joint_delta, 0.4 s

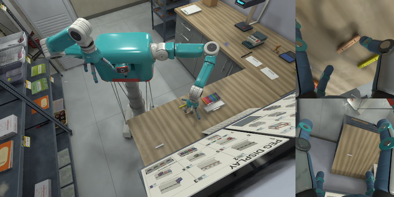R joints 128 32 -64 68 125 -115 -13, 353 -24 502, 0 0 -100, 0 100 0, 126, tips 0 -73 123, 72 0 123, 0 72 123, -72 0 123. L joints 4 96 -22 117 -94 70 -28, 311 494 47, 1 0 -100, 56 -83 1, 68, tips 0 41 123, 92 0 112, 0 -41 123, -96 0 109. Torso joints 521. Base. Camera 873 300 1027, -55 -11 -83, -7 99 -8

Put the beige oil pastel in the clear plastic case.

L529472487498482526460501t500499500i504500496m500500500r500500500 B500500500
